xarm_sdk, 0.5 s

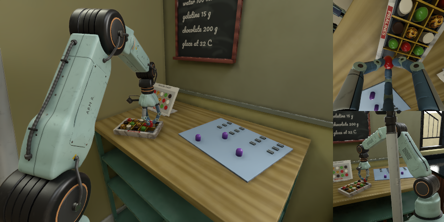R 441 270 80, 2 0 -100, 95 30 1, 19, tips 0 -17 147, 16 9 146, -15 8 146. Base. Camera -34 -344 454, 64 67 -39, 71 -70 -3
arm.set_servo_cartesian([440.6, 269.9, 79.8, 179.2, 0.4, 107.4])
arm.set_gripper_position(114)
arm.move_thumb(0.0, -17.3, 146.5)
arm.move_index(15.9, 9.3, 146.1)
arm.move_middle(-14.9, 8.2, 146.3)
base.move(0.0, 0.0, 0.0)

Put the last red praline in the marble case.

arm.set_servo_cartesian([436.4, 273.0, 52.1, 179.6, 0.1, 107.5])
arm.set_gripper_position(28)
arm.move_thumb(0.0, -13.6, 145.1)
arm.move_index(11.5, 7.1, 144.0)
arm.move_middle(-9.8, 5.3, 144.2)
base.move(0.1, 0.0, 0.0)
